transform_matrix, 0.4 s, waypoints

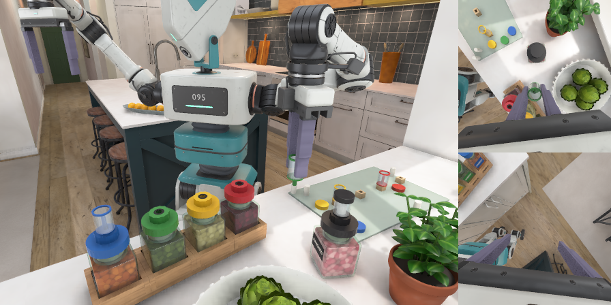R 341 -378 408, 0 0 -100, 0 -100 0, 128. L 491 357 257, 0 0 -100, 89 45 0, 32. Base. Camera 1008 375 500, -88 -27 -39, -30 96 0
right matrix: 1.000 0.001 0.000 0.341 0.001 -1.000 0.003 -0.378 0.000 -0.003 -1.000 0.408; gripper: 0.128
left matrix: -0.449 0.894 -0.003 0.491 0.894 0.449 -0.002 0.357 0.000 -0.003 -1.000 0.257; gripper: 0.032
base: 0.000 0.000 0.000

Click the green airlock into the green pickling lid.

right matrix: 1.000 0.001 -0.001 0.340 0.001 -1.000 0.000 -0.377 -0.001 0.000 -1.000 0.408
left matrix: -0.446 0.895 -0.002 0.491 0.895 0.446 0.002 0.358 0.003 -0.001 -1.000 0.258; gripper: 0.023
base: 0.000 0.000 -0.217
